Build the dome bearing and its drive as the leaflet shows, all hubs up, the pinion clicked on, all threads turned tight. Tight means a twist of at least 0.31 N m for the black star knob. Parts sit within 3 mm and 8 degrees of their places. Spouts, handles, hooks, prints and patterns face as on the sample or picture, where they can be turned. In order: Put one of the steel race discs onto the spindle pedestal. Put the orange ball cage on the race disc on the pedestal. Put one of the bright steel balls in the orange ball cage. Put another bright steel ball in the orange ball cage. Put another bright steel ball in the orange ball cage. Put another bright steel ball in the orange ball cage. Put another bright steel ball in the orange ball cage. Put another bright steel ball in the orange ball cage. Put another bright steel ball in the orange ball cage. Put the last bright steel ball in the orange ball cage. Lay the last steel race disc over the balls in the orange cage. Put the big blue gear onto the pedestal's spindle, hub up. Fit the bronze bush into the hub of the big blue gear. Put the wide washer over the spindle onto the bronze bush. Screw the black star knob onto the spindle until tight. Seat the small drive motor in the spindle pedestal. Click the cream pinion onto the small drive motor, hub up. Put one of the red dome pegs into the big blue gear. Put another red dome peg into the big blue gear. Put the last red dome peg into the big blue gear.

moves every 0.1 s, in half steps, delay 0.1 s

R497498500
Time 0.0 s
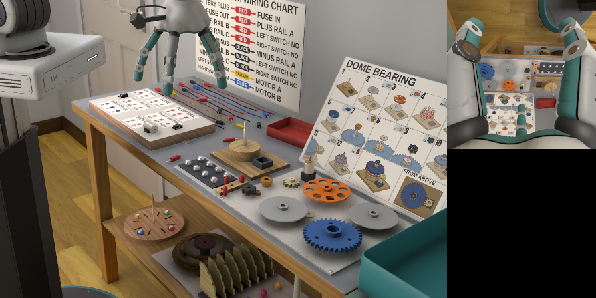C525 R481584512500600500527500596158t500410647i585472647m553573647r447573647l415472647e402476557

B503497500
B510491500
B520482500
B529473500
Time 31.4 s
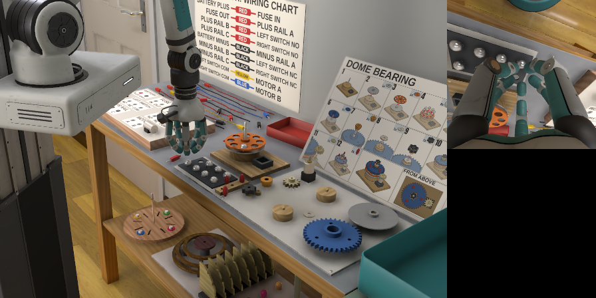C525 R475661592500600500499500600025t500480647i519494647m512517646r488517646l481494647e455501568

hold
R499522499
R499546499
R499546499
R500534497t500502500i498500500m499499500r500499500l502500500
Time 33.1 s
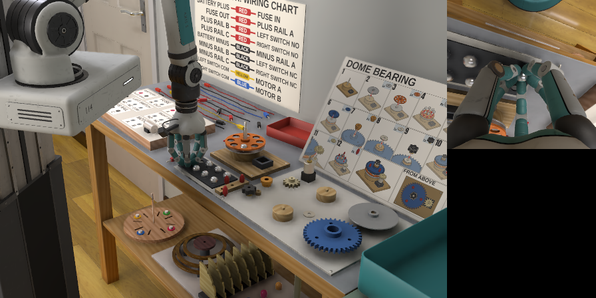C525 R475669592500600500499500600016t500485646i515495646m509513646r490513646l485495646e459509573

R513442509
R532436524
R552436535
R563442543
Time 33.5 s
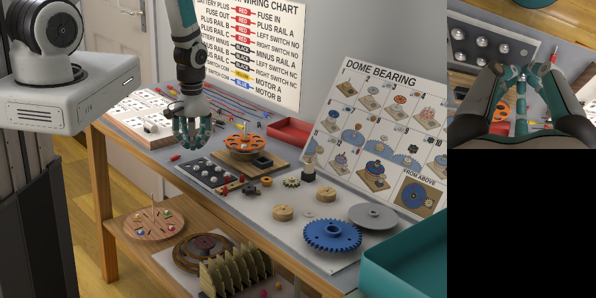C525 R481657596500600500499500600016t500485646i515495646m509513646r490513646l485495646e455501568

R568452547
R569458549
R571462547
R572468548
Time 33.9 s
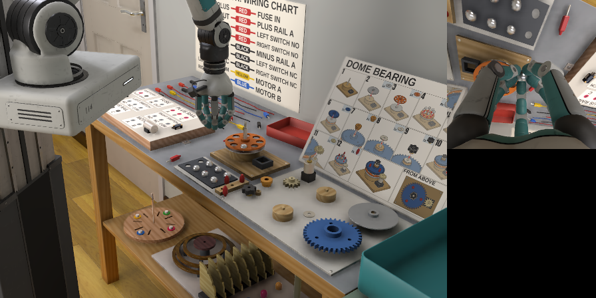C525 R496647607500600500499500600016t500485646i515495646m509513646r490513646l485495646e456499565

R569484549
R547524534
R525558517
R509560505
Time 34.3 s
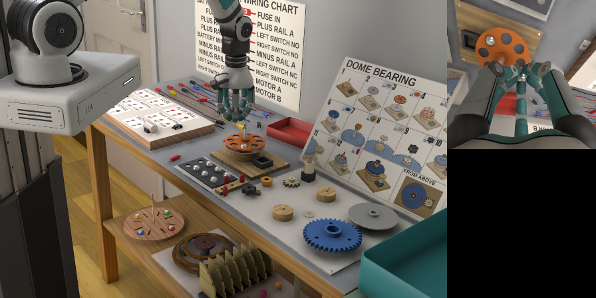C525 R509648616500600500499500600016t500485646i515495646m509513646r490513646l485495646e461506568

R500544500
R496528496
R496518496t500506496i491503495m495492495r505493495l509502495
R499508499t500502499i497501499m498497499r502498499l503501499
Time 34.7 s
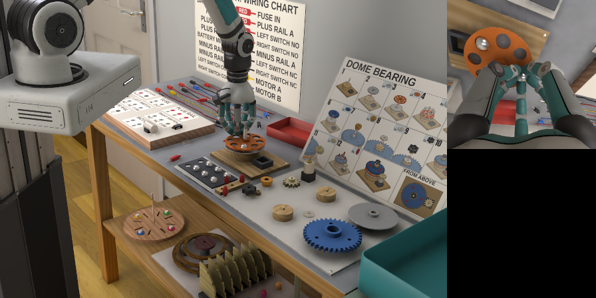C525 R510657616500600500499500600016t500485646i515495646m509513646r490513646l485495646e465513572

R499504499t500499500i501500500m500501500r500501500l499500500
hold
Rt500499500m500501500r500501500
Ri501500500m501501500r499501500l499500500
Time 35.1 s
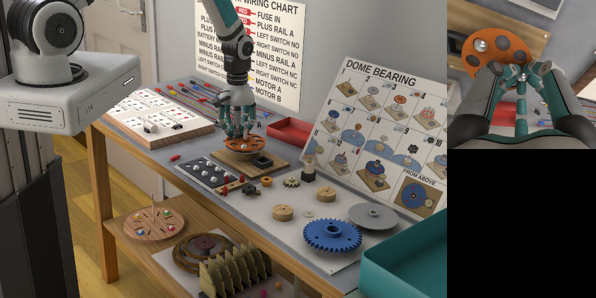C525 R510659616500600500499500600019t500483647i517494647m510515647r490514647l484495647e466514572

Rt500497500i503499500m502502500r498502500l497499500
Rm502502499
Rm501501500r499501500
R499496499t500499500
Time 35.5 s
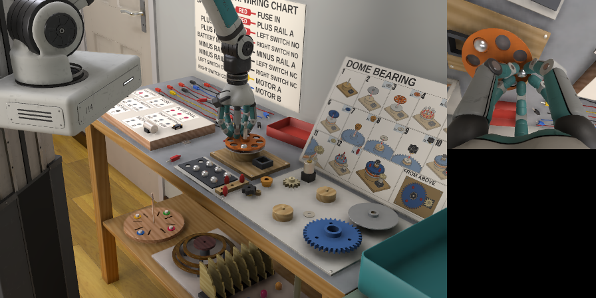C525 R510659616500600500499500600024t500481647i519494647m512516646r488516647l482494647e466514572

R499484499t500499500
R499468499
R497450497
R496434496
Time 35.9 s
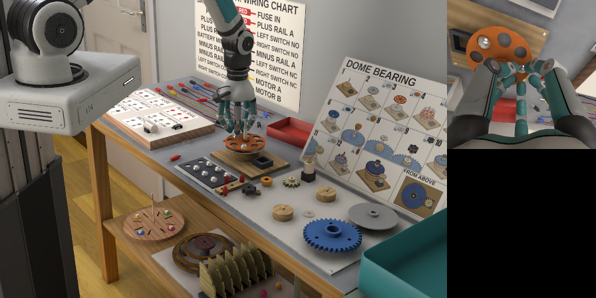C525 R510654616500600500499500600025t500480647i519494647m512517647r488516647l481494647e465512571

R486424485500504500500
R476430470500508500500
R462470450500508500500
R451516435499508501500
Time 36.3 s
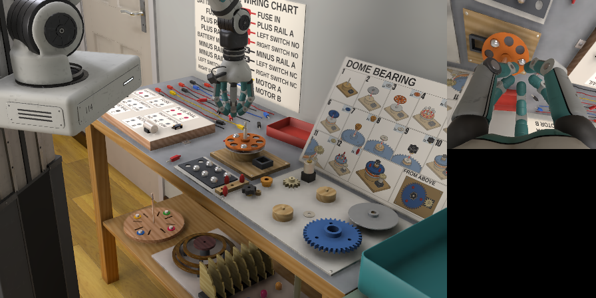C525 R506640611501600501503499600025t500479647i519494647m512517647r488516647l481494647e459501565

R448544432499508501500
R450556433500508500500
R453560439500508500500
R459558447500508500500
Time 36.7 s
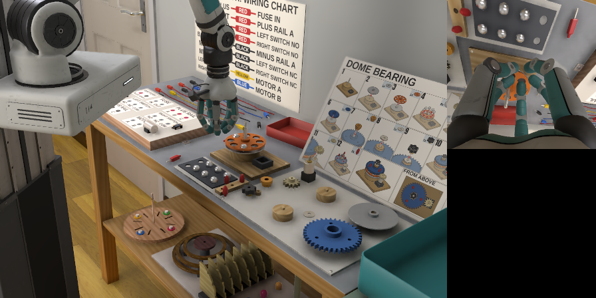C525 R495650597500600500509500600025t500479647i519494647m512517647r488516647l481494647e458498562

R471550463
R485540481500504500500
R492522491
hold
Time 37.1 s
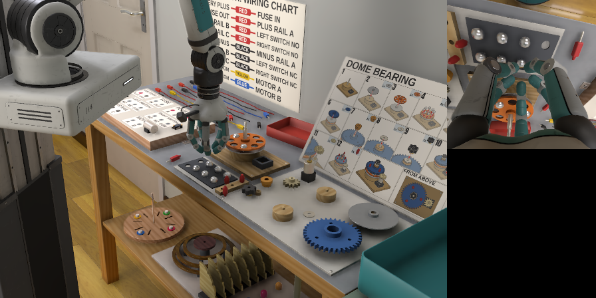C525 R490661590500600500513500599025t500479647i519494647m512517647r488516647l481494647e461503564

R499498499
hold
R499502499
R499522499
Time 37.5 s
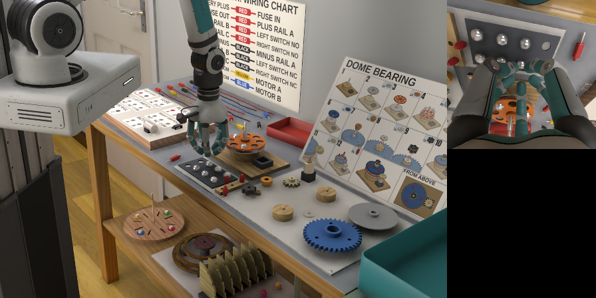C525 R490661590500600500513500599025t500479647i519494647m512517647r488516647l481494647e462503564

R499542499
R499546499
R499536499t500502500i498501500m499498500r501499500l502501500
R499520499t500505500i495502500m497496500r503496500l505502500
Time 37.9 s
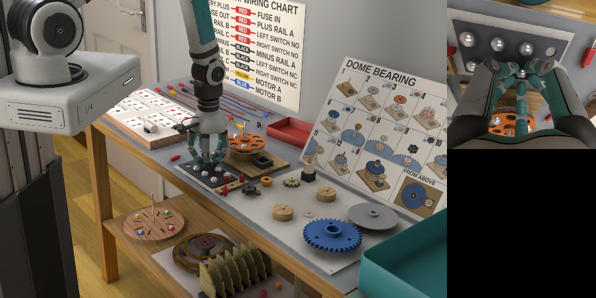C525 R490669590500600500513500599025t500479647i519494647m512517647r488516647l481494647e465509568

Rt500505500i495502500m497496500
R499502499t500505500i495502500m497496500r503496500l505502500
Rt500502499i498501499m499498499r501498499l502501499
Rt500504497i493502496m496494496r504495496l507502496
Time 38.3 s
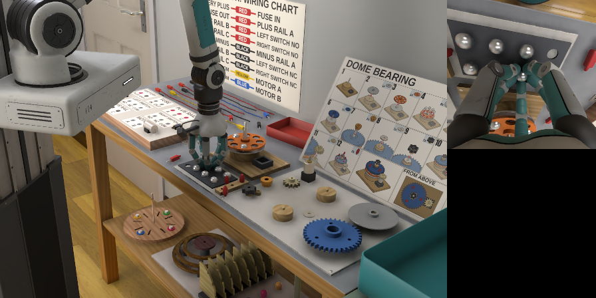C525 R490671590500600500513500599018t500484648i516495648m510514648r490514648l484495648e466511569

Rt500508495i489503493m493491493r507491493l511503493
Rt500509495i487504493m492489493r508490493l513504493
Ri488504493m493490493l512504493
R499498499
R499488499
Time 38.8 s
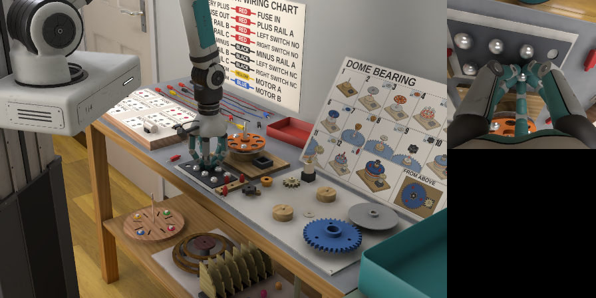C525 R490671590500600500513500599015t500484646i515495646m509513646r491513646l485495646e466511569

R500472500
R506452508500508500500
R515440519500518500500
R532438539500524500500
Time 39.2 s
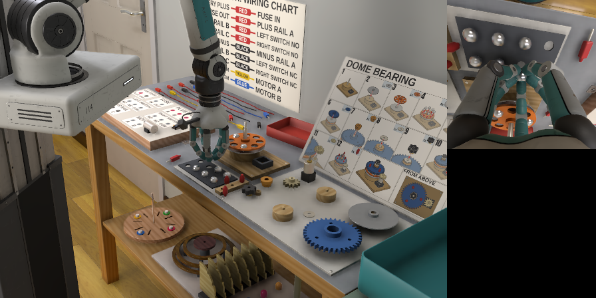C525 R492664592500600500518500598015t500484646i515495646m509513646r491513646l485495646e464507567

R546444557500528500500
R552456568500530500500
R552472565500528500500
R536502543500520500500
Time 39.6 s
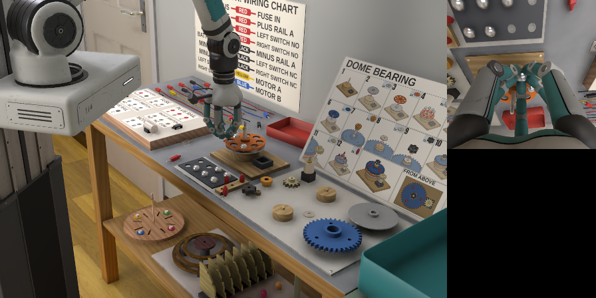C525 R502653605500600500538500593015t500484646i515495646m509513646r491513646l485495646e461504566

R515526519500510500500
R503526505501504499500
R500516500t500506497i491503495m495493495r505493495l509503495
R497510497t500502499i497501499m498498499r502497499l503501499
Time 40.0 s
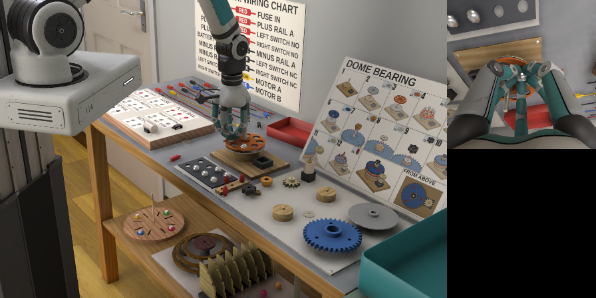C525 R506657609500600500545500589016t500484646i515495646m509513646r491513646l485495646e464510569

Rt500499500i501500500m500501500r500501500l499500500
hold
Rm500500499r500501499
Rt500499500i501500500m501500500r499501500l499500500
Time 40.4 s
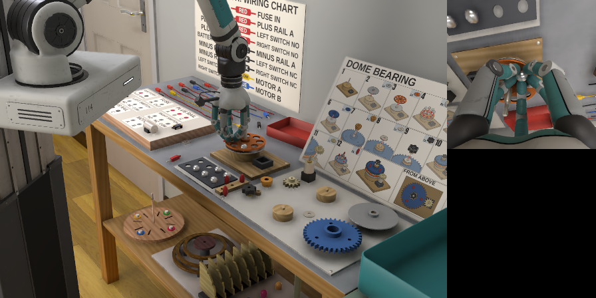C525 R506659609500600500545500589019t500483647i517495647m510514647r490514647l484495647e465511570

Rt500497500i502499500m502502500r498502500l498499500
hold
Ri502499500r499501500l498499500
R499500499
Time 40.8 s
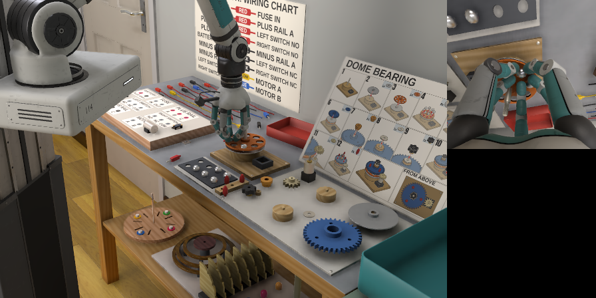C525 R506658609500600500545500589024t500480647i518494647m512516646r488516646l482494647e465511570

R499496499
R499484499
R497468497r500501500
R497446497
R493434493500496500500
